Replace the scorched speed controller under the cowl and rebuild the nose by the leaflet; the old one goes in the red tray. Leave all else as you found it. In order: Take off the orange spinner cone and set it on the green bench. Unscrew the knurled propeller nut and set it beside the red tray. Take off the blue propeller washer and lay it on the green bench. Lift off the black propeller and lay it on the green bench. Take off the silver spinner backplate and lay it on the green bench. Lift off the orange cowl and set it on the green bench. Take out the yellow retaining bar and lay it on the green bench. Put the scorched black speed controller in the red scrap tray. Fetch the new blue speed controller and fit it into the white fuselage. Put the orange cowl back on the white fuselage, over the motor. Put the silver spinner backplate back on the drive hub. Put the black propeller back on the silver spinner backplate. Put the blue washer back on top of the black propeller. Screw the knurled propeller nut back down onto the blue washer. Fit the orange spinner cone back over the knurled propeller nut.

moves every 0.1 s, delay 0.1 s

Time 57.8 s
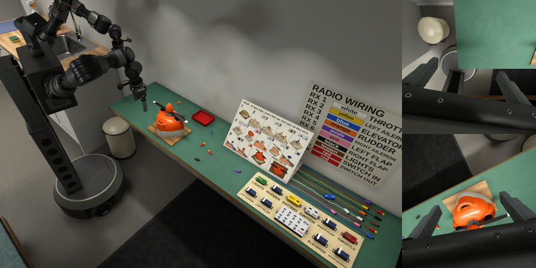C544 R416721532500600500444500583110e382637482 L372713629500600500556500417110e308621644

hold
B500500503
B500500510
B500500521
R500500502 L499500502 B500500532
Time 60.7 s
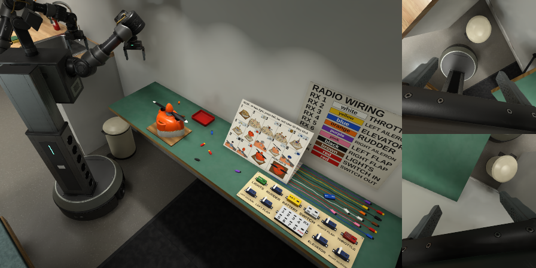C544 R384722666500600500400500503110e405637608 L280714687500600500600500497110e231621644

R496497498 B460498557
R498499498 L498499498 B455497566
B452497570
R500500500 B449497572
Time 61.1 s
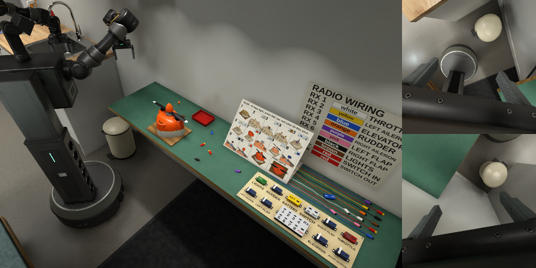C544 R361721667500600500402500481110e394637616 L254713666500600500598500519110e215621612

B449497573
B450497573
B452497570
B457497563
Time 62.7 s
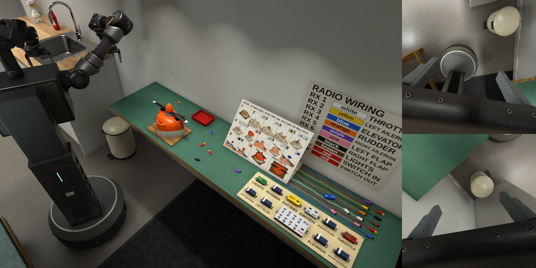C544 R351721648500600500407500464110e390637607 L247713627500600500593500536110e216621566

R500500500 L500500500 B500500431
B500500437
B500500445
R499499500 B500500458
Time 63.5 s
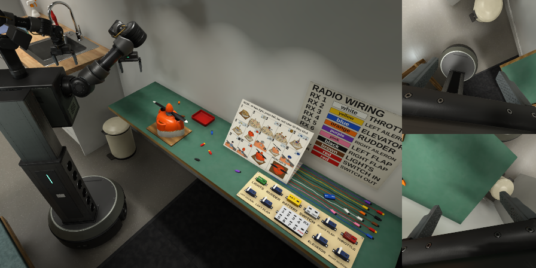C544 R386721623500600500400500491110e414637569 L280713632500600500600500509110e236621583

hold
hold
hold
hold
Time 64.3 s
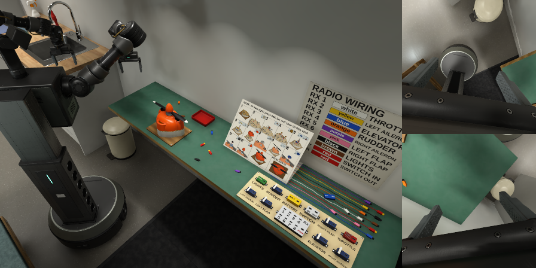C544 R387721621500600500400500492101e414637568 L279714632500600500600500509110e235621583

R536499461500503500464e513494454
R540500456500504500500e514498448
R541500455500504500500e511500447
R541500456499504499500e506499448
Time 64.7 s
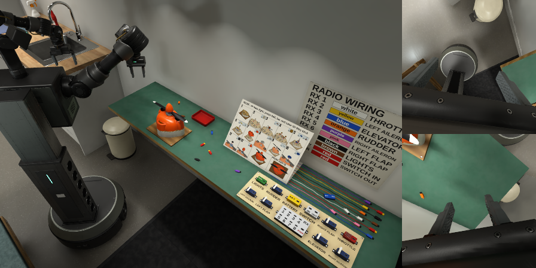C544 R402721605499600501400499496058e419636550 L279713632500600500600500509110e235621583

R542499455499504499500e499494450
R542499455499504499500e497496452
R542499455500504499500e496499454
R542500455500504499500
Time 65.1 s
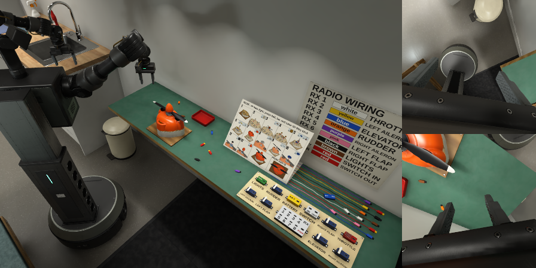C544 R419722586499600500400499502058e420635528 L279713632500600500600500509110e235621583

R543499455499504499500
R543499455499505499500
R542499455499505499500
R541499456499504499500
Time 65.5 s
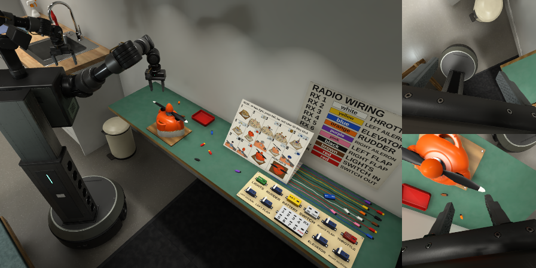C544 R437722567499600500400499508058e418636511 L279713632500600500600500509110e235621583

R539499459499504499500
R531499467
R522498476500502499500
R512498488
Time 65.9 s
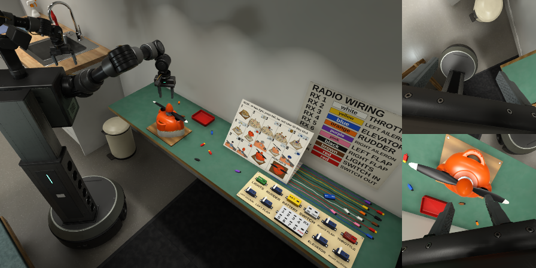C544 R452722550499600500401499513058e415637502 L279713632500600500600500509110e235621583

hold
hold
hold
hold
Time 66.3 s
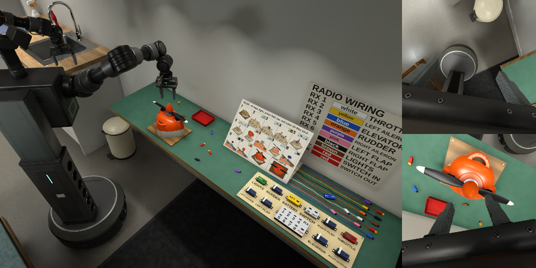C544 R453722549500600500401500513058e415637502 L279713632500600500600500509110e235621583

R499512502
R498525504
R498530505
R500529503
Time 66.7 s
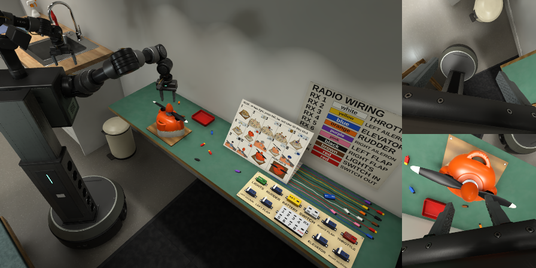C544 R452730551500600500401500513058e418641502 L279713632500600500600500509110e235621583

R500527501
R499526500
R499522499
R499518500
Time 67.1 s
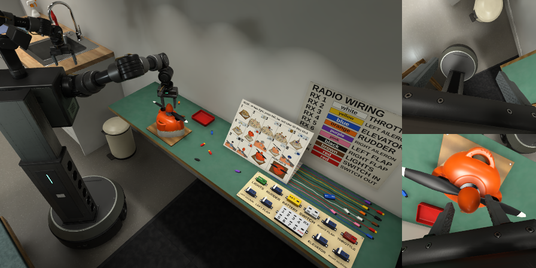C544 R452740551500600500401500513058e421646502 L279713632500600500600500509110e235621583

R500510500
hold
hold
hold
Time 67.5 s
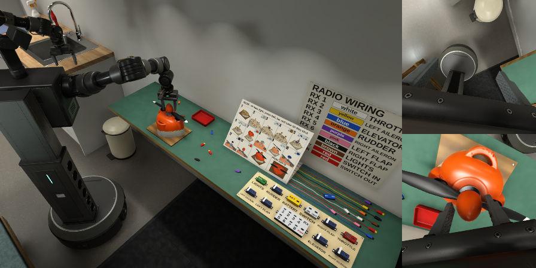C544 R452744551500600500401500513058e423649502 L279713632500600500600500509110e235621583

hold
R500500500500500500497
R500500500500500500496
hold
R500500500500500500497
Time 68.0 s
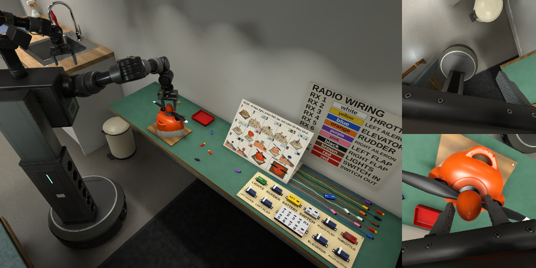C544 R452744551500600500401500513054e423649502 L279713632500600500600500509110e235621583

hold
R499500500500500500497
hold
R500500499500500500497
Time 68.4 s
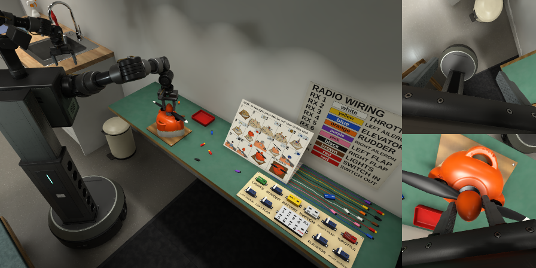C544 R452744551500600500401500513048e423649502 L279713632500600500600500509110e235621583

hold
R500499500500500500497
hold
hold
R499499500500500500496
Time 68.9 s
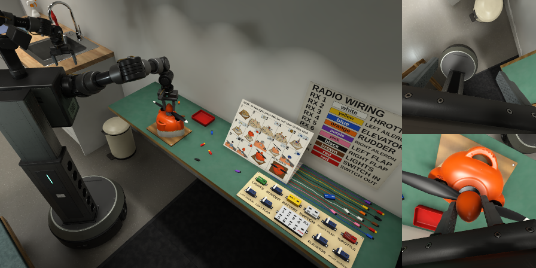C544 R452744551500600500401500513044e423649502 L279713632500600500600500509110e235621583

R499499500500500500509
R499498500
hold
hold
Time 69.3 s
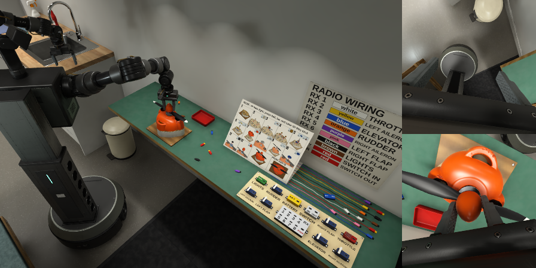C544 R452743551500600500401500513045e423649502 L279713632500600500600500509110e235621583

R500499500
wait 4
R499498499
hold
hold
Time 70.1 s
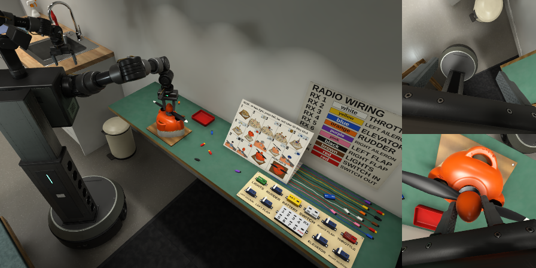C544 R452743551500600500401500513045e423649502 L279713632500600500600500509110e235621583

hold
R499499500500500500490
hold
hold
R500499500
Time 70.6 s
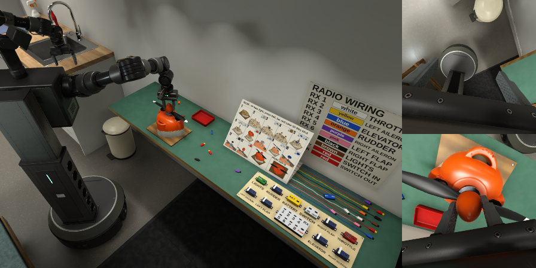C544 R452743551500600500401500513044e423649502 L279713632500600500600500509110e235621583

R500501500
R500502500
R500502500
R500504500
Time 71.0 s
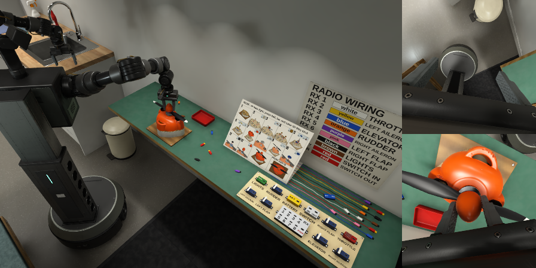C544 R452744551500600500401500513044e423649502 L279713632500600500600500509110e235621583

R500504500499500501500
R500505500
R500506500
R500507500
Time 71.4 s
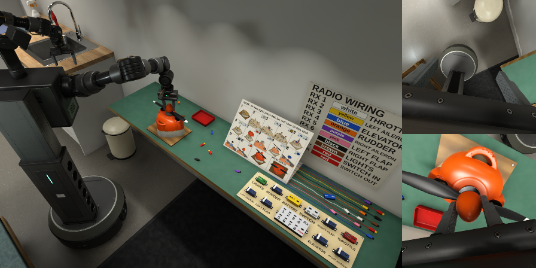C544 R452744551500600500401500513044e423649503 L279713632500600500600500509110e235621583

R500508500
hold
R501509500
hold
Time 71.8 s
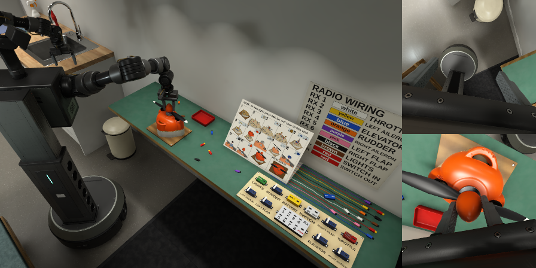C544 R452744551500600500401500513044e423649503 L279713632500600500600500509110e235621583

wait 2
R500508500
R500506500
R500504500
R500502500500500500500
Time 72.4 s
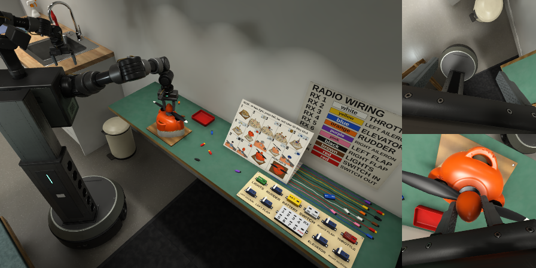C544 R452744551500600500401500513044e423649503 L279713632500600500600500509110e235621583

R500501500
R500500500
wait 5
R500501500
hold
hold
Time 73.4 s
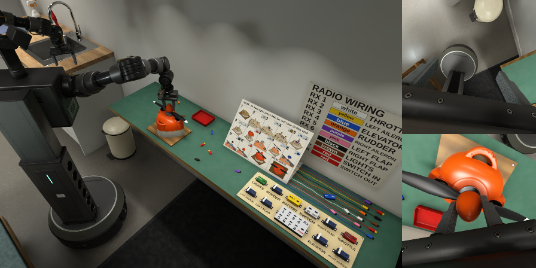C544 R452744551500600500401500513044e423649503 L279713632500600500600500509110e235621583

R500500500
R500499500
R499498500
hold
R498497500500500501500
R498496500
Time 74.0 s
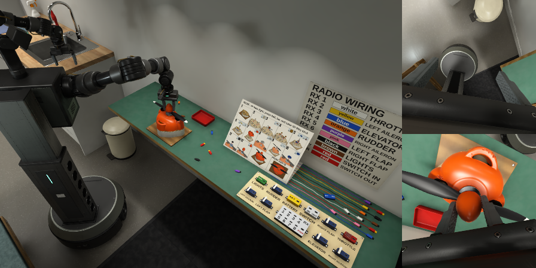C544 R452744551500600500401500513044e423649503 L280713632500600500600500509110e235621583

R498497499500500501500
R498498500
R498498500500500502500
R498497500
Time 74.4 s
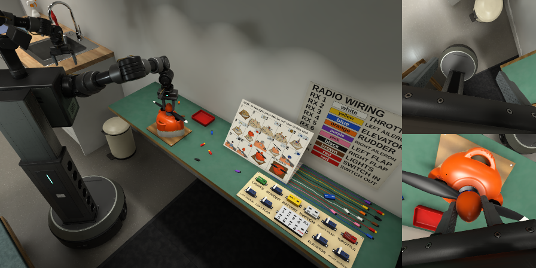C544 R452743551499600500401499513044e423648503 L280713632500600500600500509110e235621583

R497496500
R497496500
R498497500501500500500
hold
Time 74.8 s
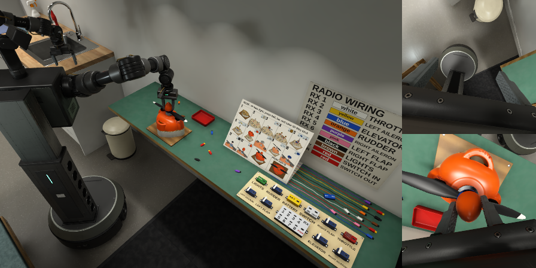C544 R451741551497600500401497513044e422648503 L279713632500600500600500509110e235621583

hold
R501493499499500499508
R500486500499500497500
R500481504500501498500
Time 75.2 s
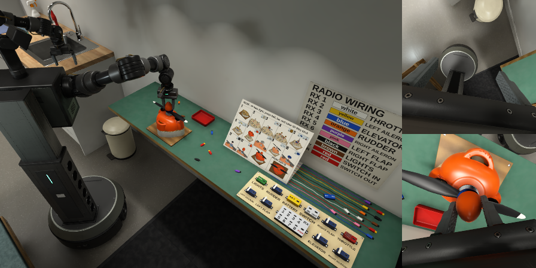C544 R452740551498600500401498513044e422647502 L280713632500600500600500509110e235621583

R501481511500503499500
R504492522500505500500
R507506534500508500500
R509521544500510500500
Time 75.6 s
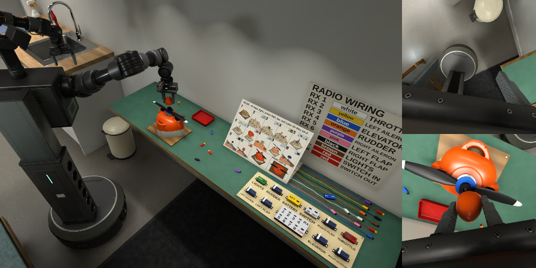C544 R453734557500600500402500519044e422644506 L279713631500600500600500509110e235621583

R509531549500511500500
R509537549500511500500
R508540547500511499500
R508543544500510499500
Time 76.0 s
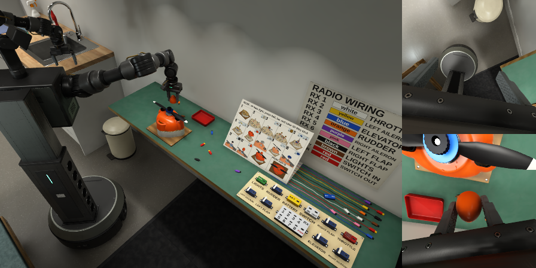C544 R457748577499600499406499534044e431655523 L279713632500600500600500509110e235621583

R507547542501510499500
R507549537501509499500
R506550532501507499500
R504545520500504499500
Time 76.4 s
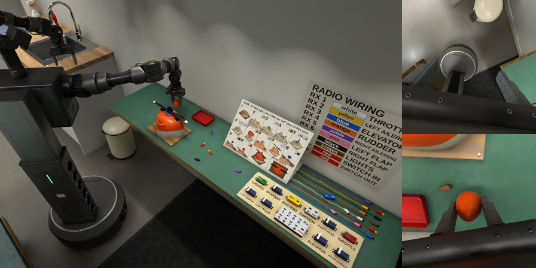C544 R460768594499600500412499547044e437674540 L279713632500600500600500509110e235621583

R502536510500502499500
R501523504
R500513501
hold
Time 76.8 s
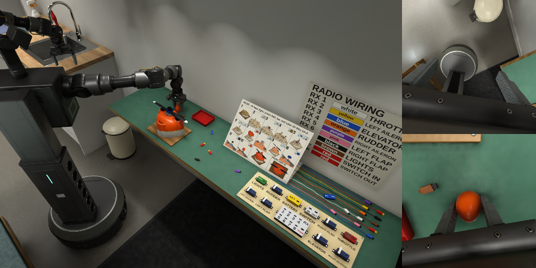C544 R461782598499600500413500549044e438688548 L279713632500600500600500509110e235621583

hold
R500500500
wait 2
R500500500500500500515
hold
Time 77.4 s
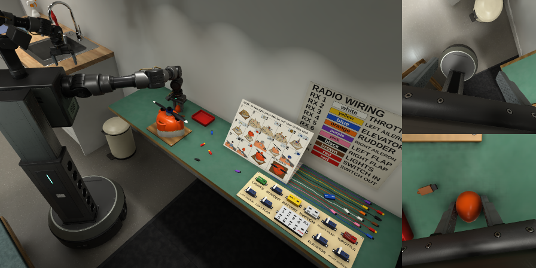C544 R461782598500600500413500549044e438688548 L279713632500600500600500509110e235621583

hold
hold
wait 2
R499489500
R500477500
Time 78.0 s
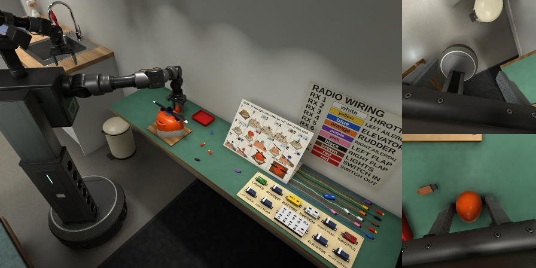C544 R461781598499600500413500549059e438687547 L279713632500600500600500509110e235621583

R500467499
R499462498500501500500e499476493
R498459491500504500500e497462489
R497458482500507500474e495455483
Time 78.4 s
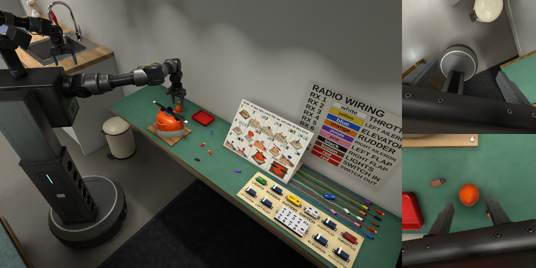C544 R461768597500600500414500550059e437681545 L279713632500600500600500509110e235621583

R495456470500512500500
R492456458500516500500
R491457449500520500500
R491460446500521501500
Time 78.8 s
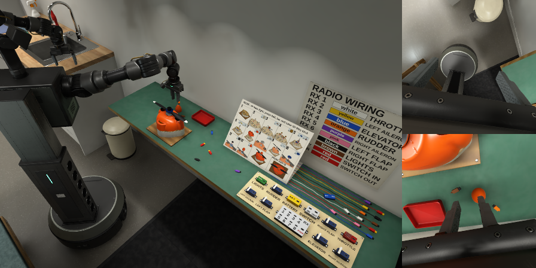C544 R458750584501600500425501566033e434662534 L279713632500600500600500509110e235621583

R491465445500522501500
R491470444500523501500e477472450
R491480449500521501500
R492491458499516500500
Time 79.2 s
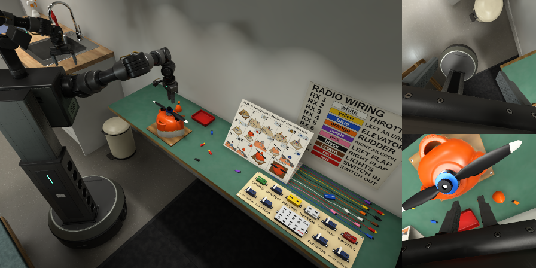C544 R454736561500600501450500586033e426649512 L279713632500600500600500509110e235621583

R495505474499510500500
R498516487500506500500
R500520496
R501517499
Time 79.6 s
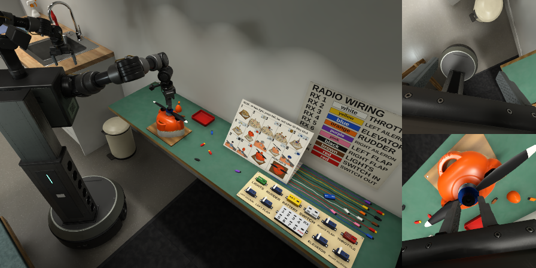C544 R452740551500600501462500593033e422649501 L279713632500600500600500509110e235621583

R500509500
hold
hold
R499500500
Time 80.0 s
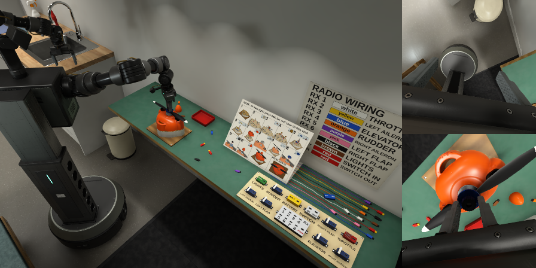C544 R452742551500600500462500593033e423650501 L279713632500600500600500509110e235621583

hold
R500500500500500500497
R500500500500500500496
hold
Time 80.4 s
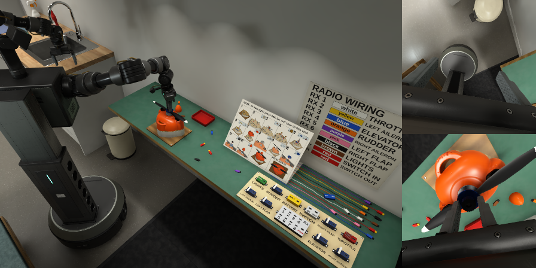C544 R452742551500600500462500593029e423650501 L279713632500600500600500509110e235621583

R500500500500500500497
hold
R500499500500500500497
hold
hold
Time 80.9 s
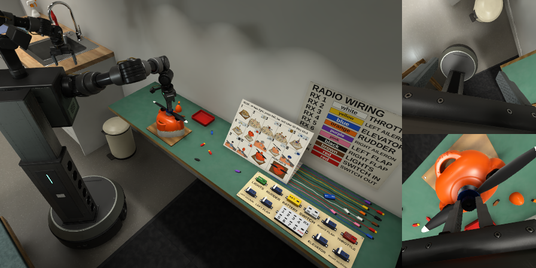C544 R452742551500600500462500593025e423650501 L279713632500600500600500509110e235621583

R499499500500500500496
R499499500500500500509
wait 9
R499498500
hold
hold
R499499500500500500492
R499500500500499500500
R499500500500492500500
R499500500500484500500
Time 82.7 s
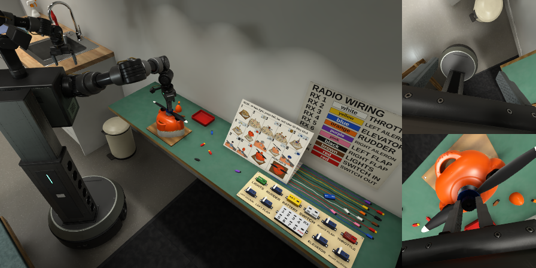C544 R452742551500600500462500592025e423650501 L279713632500600500600500509110e235621583

R500500500500476500500
R500500500500472500500
R500500500500469500500
R500500500500468500500
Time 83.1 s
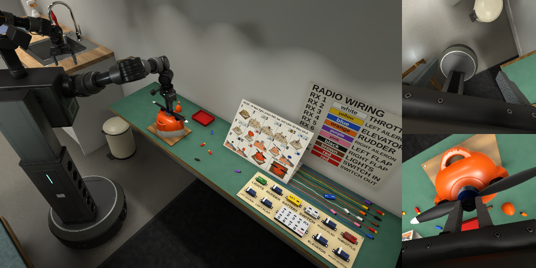C544 R452742551500600500436500577024e423649502 L279713632500600500600500509110e235621583

R500500500500471500500
R500500500499476500500
R500500500500485500500
hold
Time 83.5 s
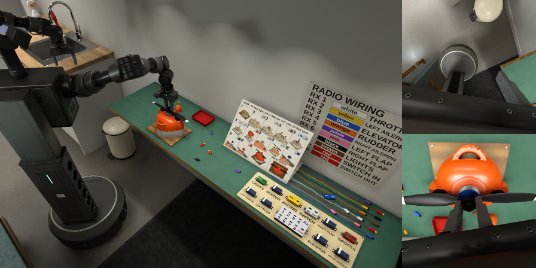C544 R452742551500600500410500544024e422647503 L279713632500600500600500509110e235621583

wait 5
R500501500
hold
hold
R501504500500500500490
R501507500500499500500
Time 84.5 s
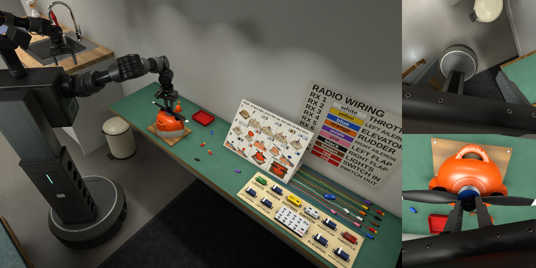C544 R452742551500600500408500540024e422647503 L279713632500600500600500509110e235621583

R501509500499492500500
R502512500499482500500
R502512500500466500500
R502511500500452501500
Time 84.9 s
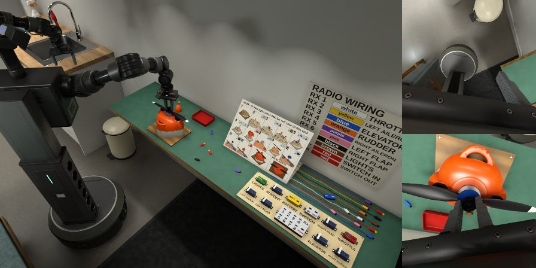C544 R452743551501600500403501523024e422646504 L278713632500600500600500509110e235621583

R502509500499444501500
R502509500499442500500
R502509500499442500500
R502509500500442500500
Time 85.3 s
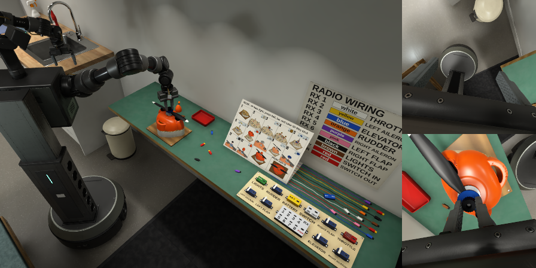C544 R452743551500600500415500447024e421643506 L279713632500600500600500509110e235621583

R502509500500442500500
R502509500500442500500
R502509500500442500500
R502509500500442500500
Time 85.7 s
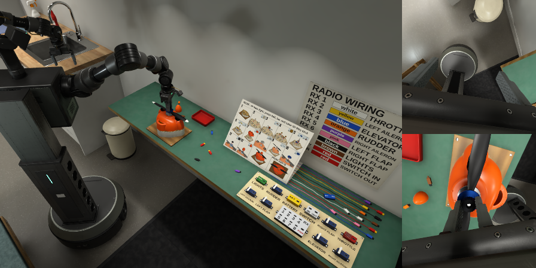C544 R452743551500600501483501402024e419638510 L279713632500600500600500509110e235621583

R502509500499442500500
R502508500499442500500
R502508500500443500500
R502508500500442500500
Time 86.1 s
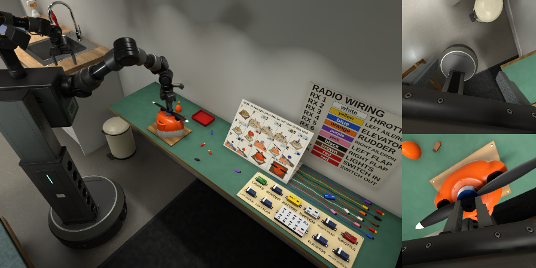C544 R452743551500600500569500427024e417634515 L279713632500600500600500509110e235621583

R502508500500442500500
R502508500500443500500
R502508500500443500500
R502508500500442500500
